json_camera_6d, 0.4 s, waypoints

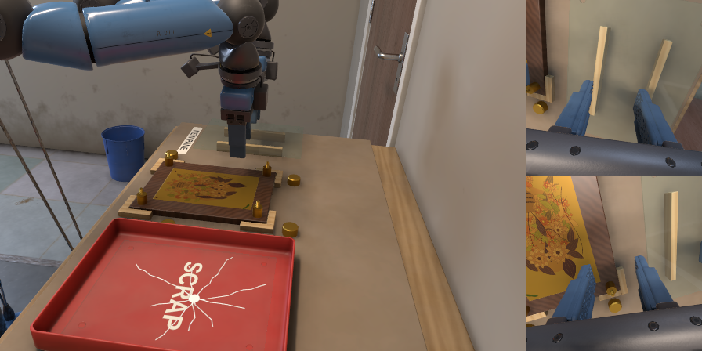R -42 -62 766, -3 77 64, 13 -63 76, 49. L -24 -128 891, -8 96 27, 10 -27 96, 50. Base. Camera 401, 5 -88 -47
{"right": {"position": [-0.042, -0.062, 0.766], "rotation": [-0.992, -0.103, 0.078, 0.126, -0.633, 0.764], "gripper": 0.049}, "left": {"position": [-0.024, -0.128, 0.891], "rotation": [-0.992, -0.104, 0.077, 0.102, -0.266, 0.959], "gripper": 0.050}, "base": [0.000, 0.000, 0.000]}

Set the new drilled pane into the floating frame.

{"right": {"position": [-0.031, -0.091, 0.822], "rotation": [-0.992, -0.101, 0.078, 0.125, -0.636, 0.761], "gripper": 0.049}, "left": {"position": [-0.014, -0.158, 0.948], "rotation": [-0.992, -0.104, 0.076, 0.102, -0.271, 0.957], "gripper": 0.050}, "base": [0.000, 0.000, 0.000]}
